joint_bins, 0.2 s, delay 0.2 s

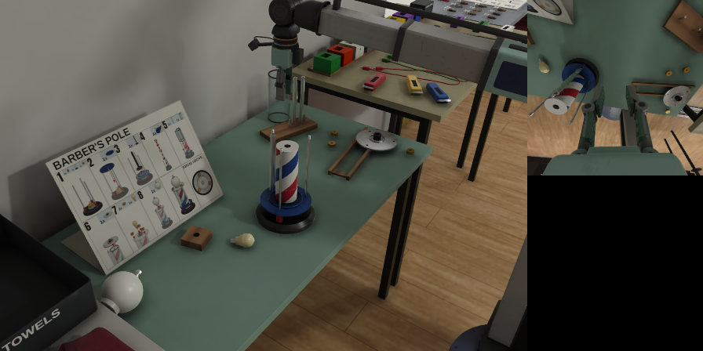R joints 83 95 176 176 0 -95 -6, 150 -803 293, 0 0 -100, -98 -22 0, 36. Torso joints 695. Base. Camera 1225 -81 893, -67 -49 -56, -59 80 0

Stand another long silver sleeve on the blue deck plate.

138 126 135 135 128 130 98 94 128 128 128 128
